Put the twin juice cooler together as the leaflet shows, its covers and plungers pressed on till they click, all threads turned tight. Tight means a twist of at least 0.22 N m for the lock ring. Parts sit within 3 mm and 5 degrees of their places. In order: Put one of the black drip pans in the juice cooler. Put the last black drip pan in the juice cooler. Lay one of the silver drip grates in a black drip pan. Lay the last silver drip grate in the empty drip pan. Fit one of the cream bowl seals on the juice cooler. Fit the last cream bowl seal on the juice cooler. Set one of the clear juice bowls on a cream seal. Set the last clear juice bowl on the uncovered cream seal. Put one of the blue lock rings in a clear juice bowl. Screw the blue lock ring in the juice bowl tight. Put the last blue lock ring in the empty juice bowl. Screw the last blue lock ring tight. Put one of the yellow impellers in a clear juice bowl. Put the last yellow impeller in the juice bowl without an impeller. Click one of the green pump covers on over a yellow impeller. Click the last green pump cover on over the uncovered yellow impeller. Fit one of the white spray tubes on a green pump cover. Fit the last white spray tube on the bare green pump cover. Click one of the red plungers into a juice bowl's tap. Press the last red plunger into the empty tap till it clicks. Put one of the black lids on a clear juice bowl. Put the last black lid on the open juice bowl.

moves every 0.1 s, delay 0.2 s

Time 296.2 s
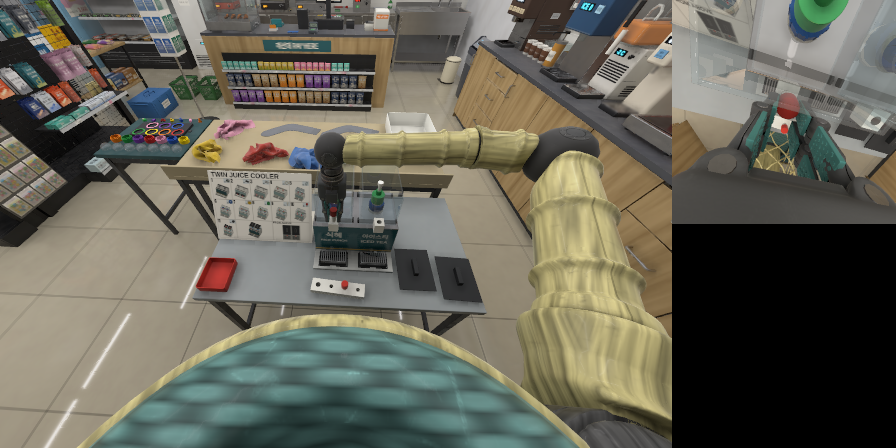C550 R497634377501600499600499494024e614565352 E501550

R500518500e498509501
R500517500e501510500
R500515500e501510500
R500513500
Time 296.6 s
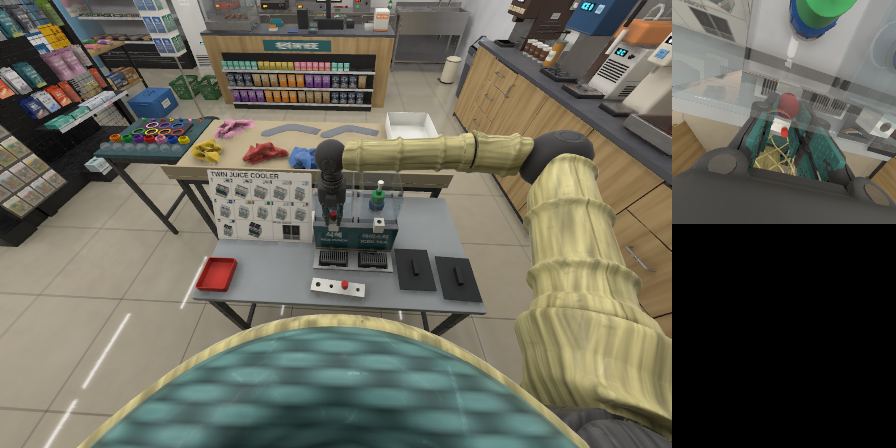C550 R497639377501600499600498494024e613567353 E501550

R500515500
R500518500
R500518501
hold
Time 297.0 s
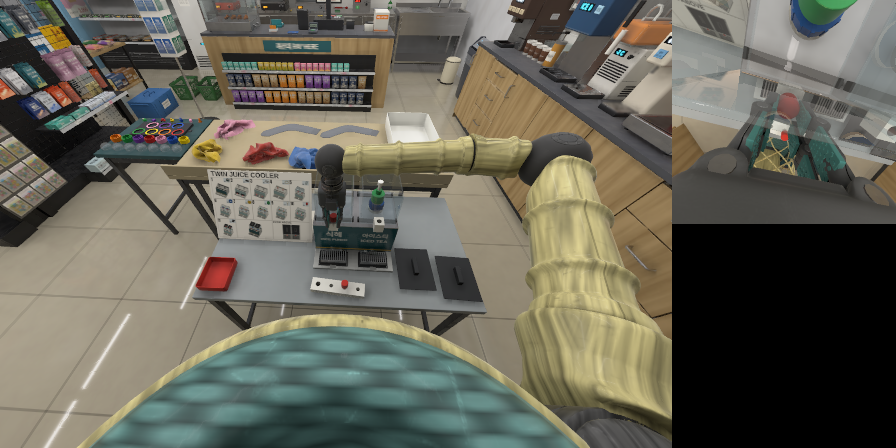C549 R497641378501600501600499494024e613569354 E501550

hold
R500513501
R500508501
R500503501e501504500
R500499501
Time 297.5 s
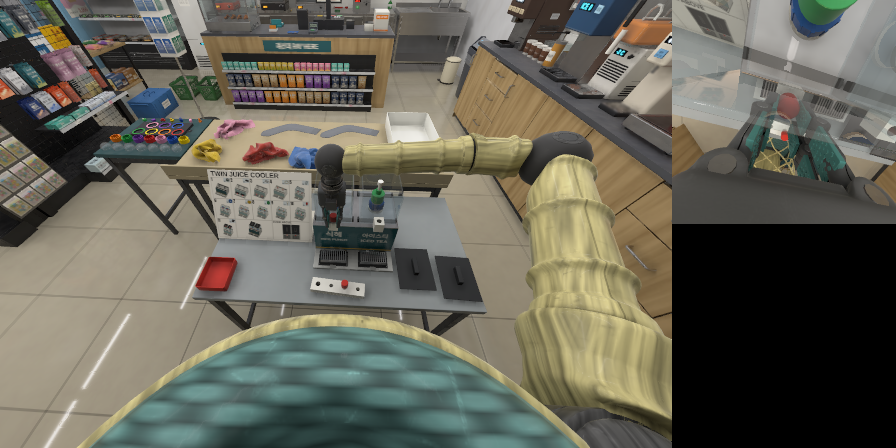C549 R497641378501600501600499494024e613568353 E501550

R500498501
hold
hold
R500498501500500499512
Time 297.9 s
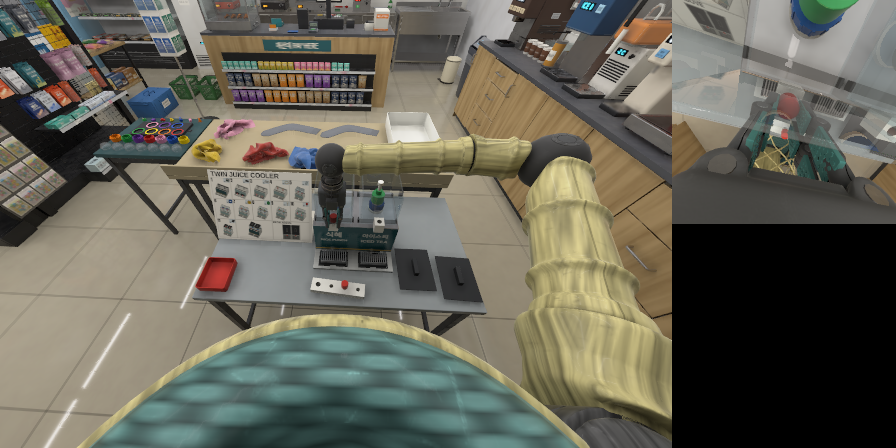C550 R497641377501600499600499494024e613569353 E501550

hold
R500499500
hold
R500497500
R500489499
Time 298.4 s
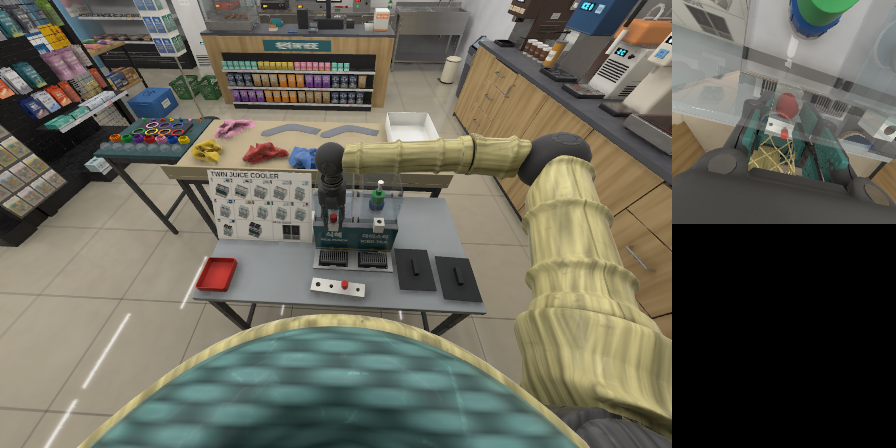C550 R497641377502600499600498494036e613569353 E501550

R501486493
R504489482e508497496
R507502472500500501504e514504493
R509518466e513511493
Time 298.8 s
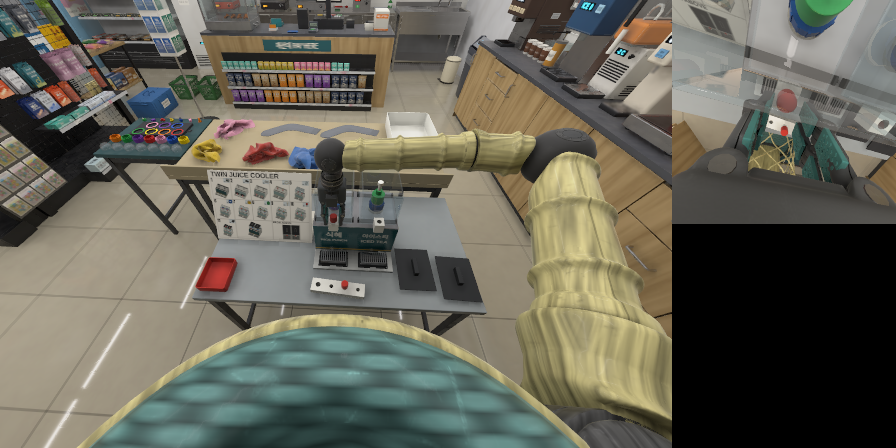C550 R497637376502600499600498494036e613566352 E501550

R509529463e512516494
R508534463500500500500e511517495
R508538464
R508538465500500500500e508524495
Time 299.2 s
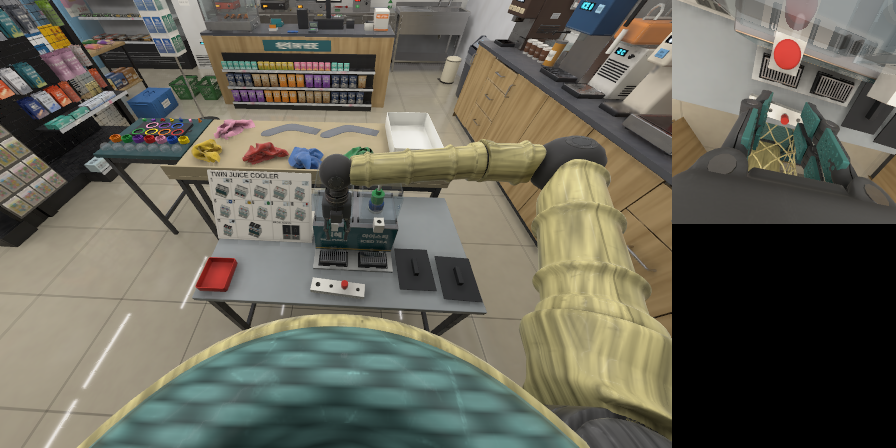C550 R501644360501600500600499494040e620572349 E501550

R508539466e508525495
R508540467500500501500e506525494
R507536471e506524494
R505528476e505520495
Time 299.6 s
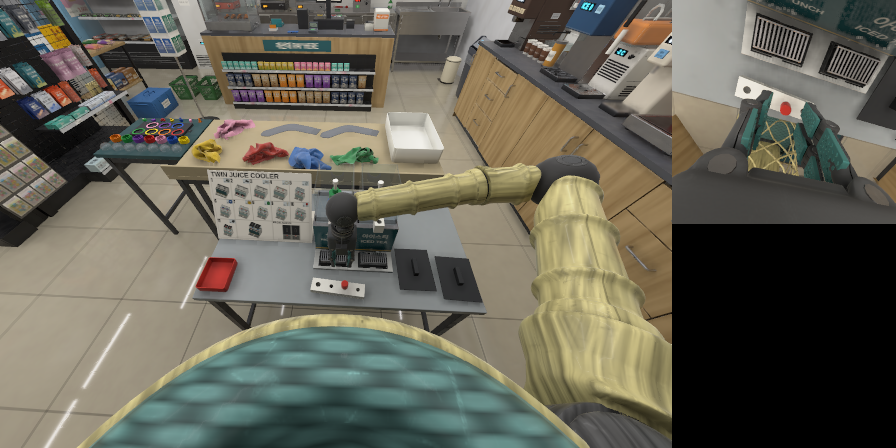C550 R504659347501600500600499494040e622579347 E501550

R504518485
R502507494
R500502499
hold
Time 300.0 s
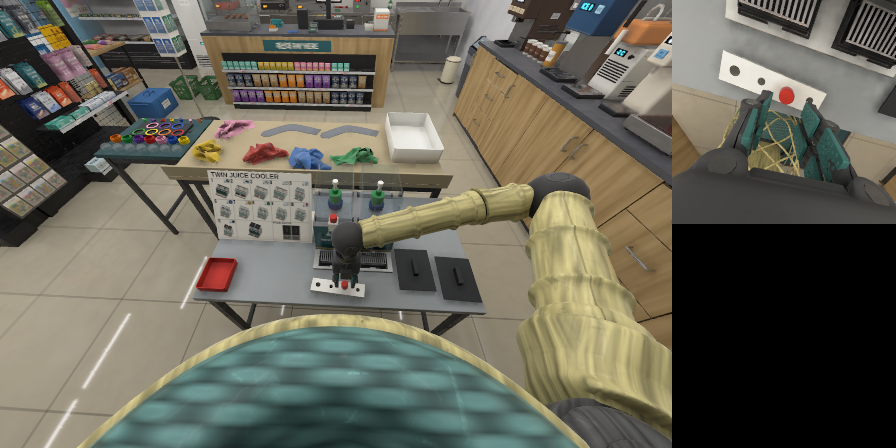C550 R507672337500600500600500494040e624588345 E501550

hold
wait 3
R500508499
R500517499
R499527499e498517499
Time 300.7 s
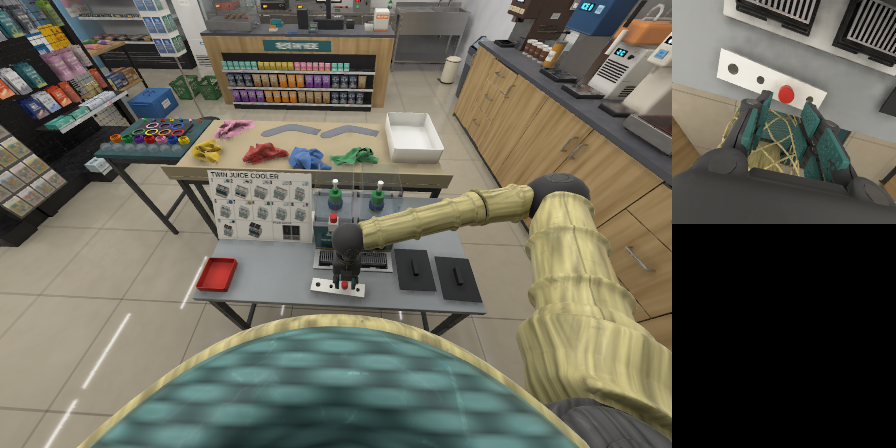C550 R507672337500600500600500494040e624588345 E501550

R499531499e497521498
R500526499501500500500
R500516500
R500507499
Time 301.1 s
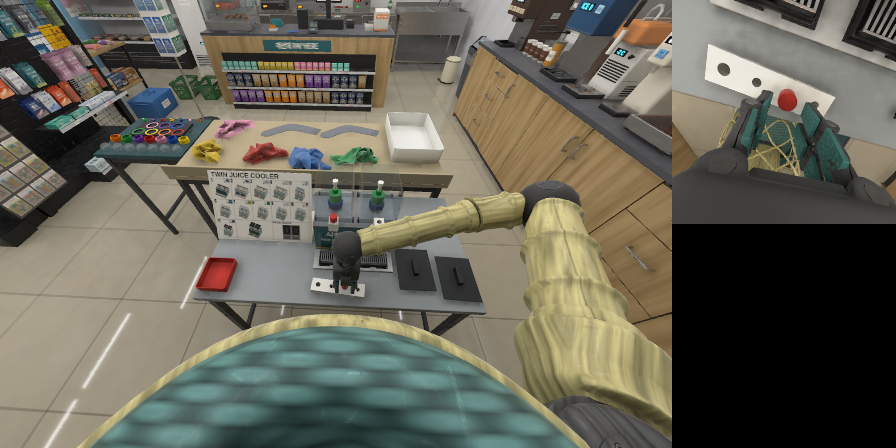C550 R507682336500600500600500494040e623595345 E501550

hold
hold
R499501500500500500474
hold
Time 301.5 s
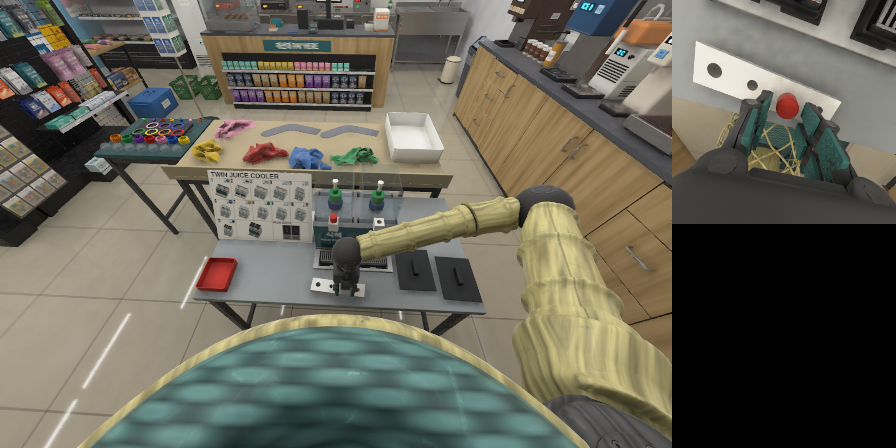C550 R507686336500600501600500494040e623597345 E501550

hold
hold
hold
hold
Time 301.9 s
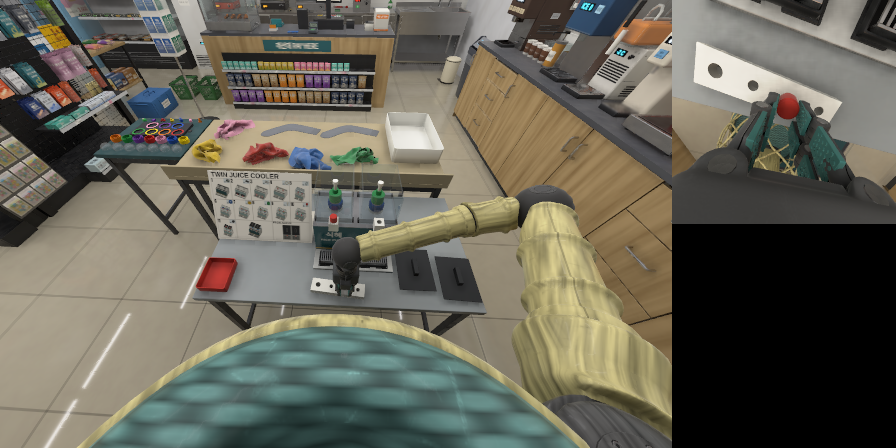C550 R507687336500600501600500494024e622597345 E501550

R500491500
R500479500
R501464501e505478501
R503454505e508474499
R509453513e514470495
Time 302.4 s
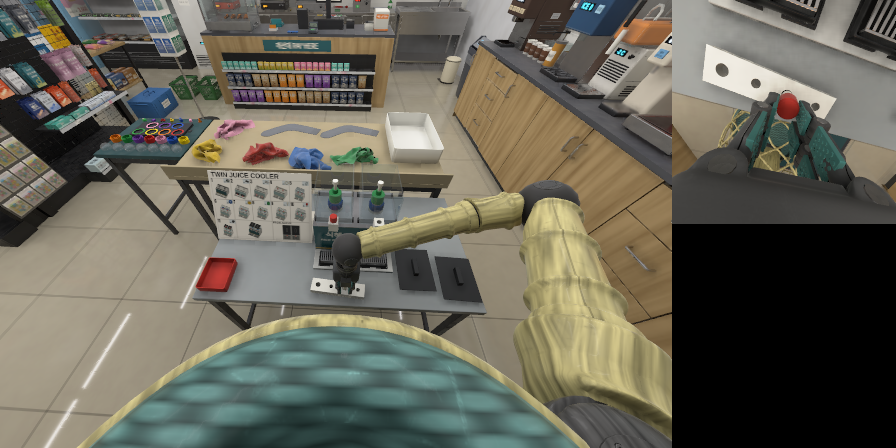C550 R507680336500600501600500494024e623594345 E501550

R516456521e520469490
R520459527e524471486
R522460529
R522461529e520473485
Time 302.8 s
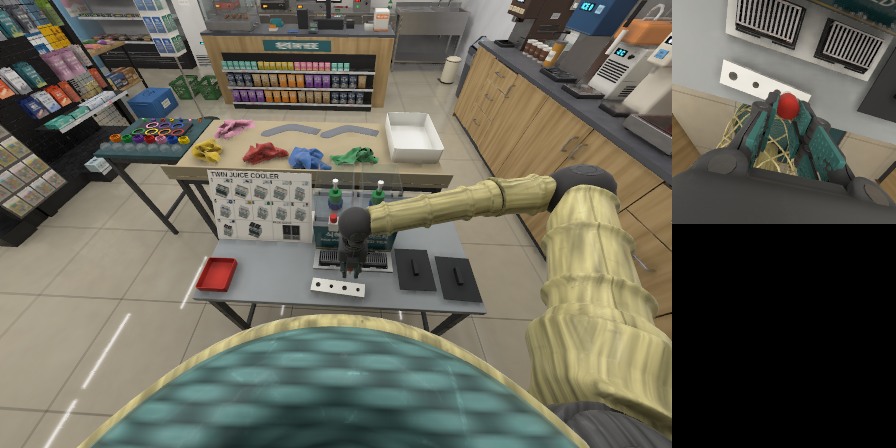C550 R512659343500600501600500494024e629581343 E501550

R521462528
R522463530e516479485
R523465531e515481485
R525469534e516486485
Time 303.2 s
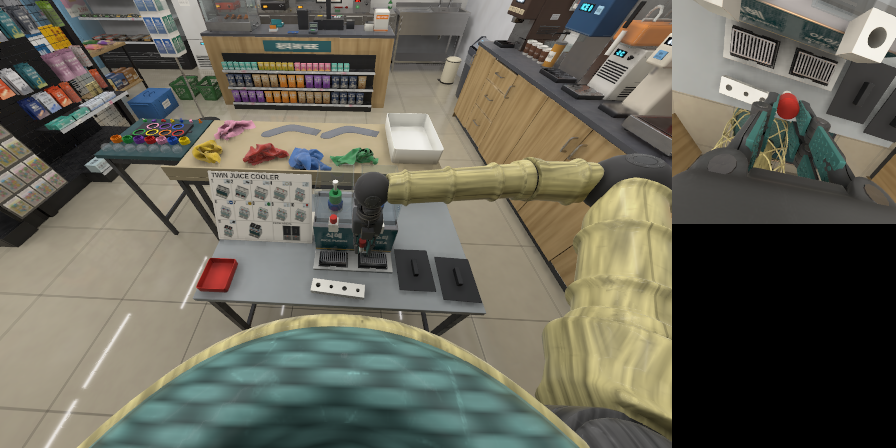C550 R522643356500600501600500494024e639570336 E501550

R527474536e514489486
R524486531e511495489
R518494524
R509498513
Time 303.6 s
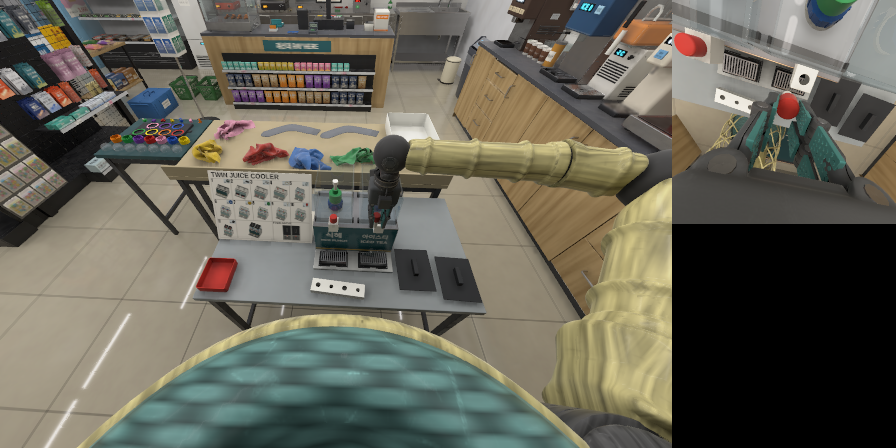C550 R533630370500600500600500494024e646563329 E501550

R503500504
hold
hold
R499501500
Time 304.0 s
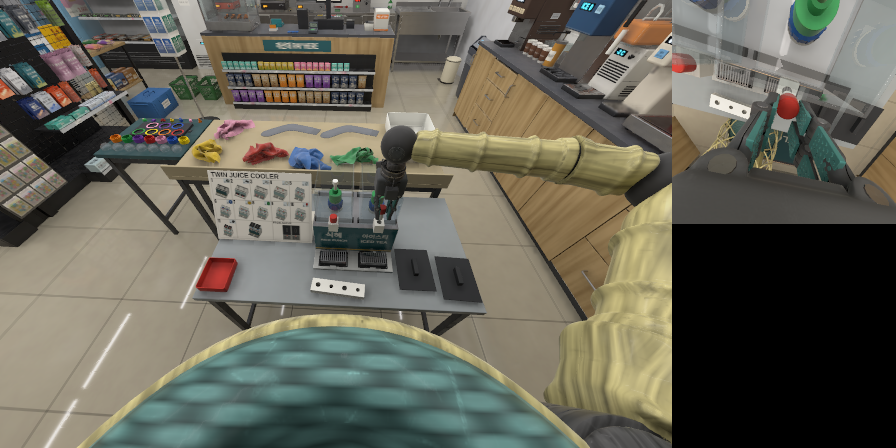C550 R537628375500600500600500494024e647562327 E501550

hold
hold
R500505501
R500510501500500501500
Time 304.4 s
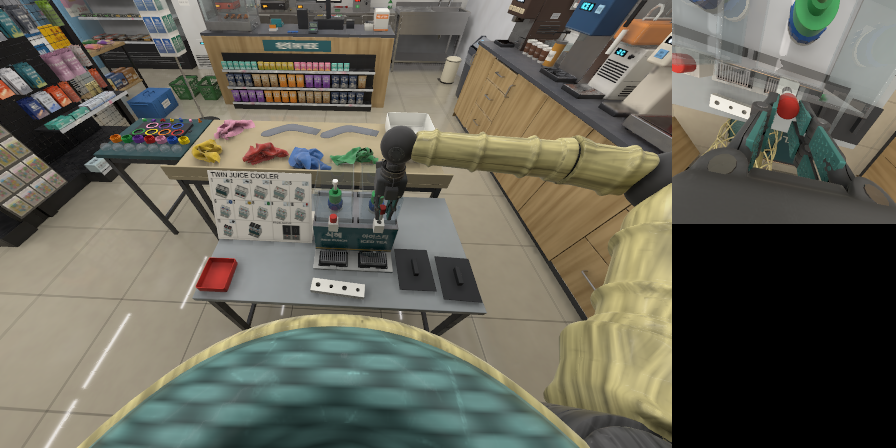C550 R537628375500600501600500494024e647562327 E501550

R500511501
R500509501
R499508500
R499507499
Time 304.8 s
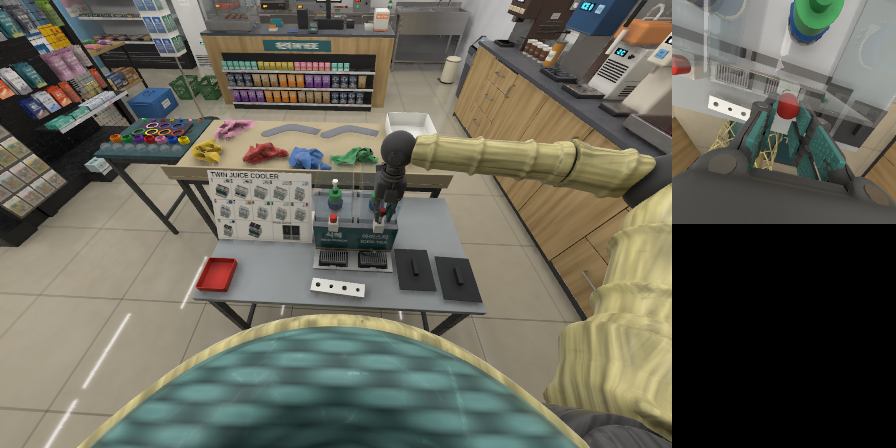C550 R537632375499600500600501494024e647563327 E501550

hold
R500502500
Re500503500
hold
